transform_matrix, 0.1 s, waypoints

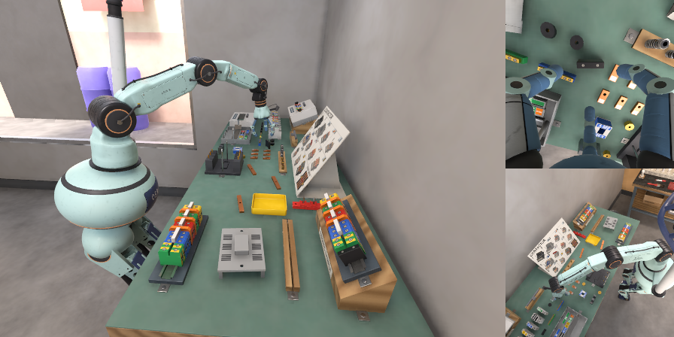R 552 447 913, 17 4 -98, -29 -95 -9, 82, tips 0 -49 147, 43 24 147, -43 25 146. Base. Camera 369 -856 1328, 8 90 -44, 100 -8 1
matrix: 0.942 -0.290 0.171 0.552 -0.301 -0.953 0.042 0.447 0.151 -0.091 -0.984 0.913; gripper: 0.082; thumb: 0.000 -0.049 0.147; index: 0.043 0.024 0.147; middle: -0.043 0.025 0.146
base: 0.000 0.000 0.000

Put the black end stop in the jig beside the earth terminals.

matrix: 0.942 -0.290 0.171 0.552 -0.301 -0.953 0.041 0.446 0.151 -0.090 -0.984 0.879; gripper: 0.060; thumb: 0.000 -0.037 0.147; index: 0.033 0.018 0.147; middle: -0.033 0.019 0.146
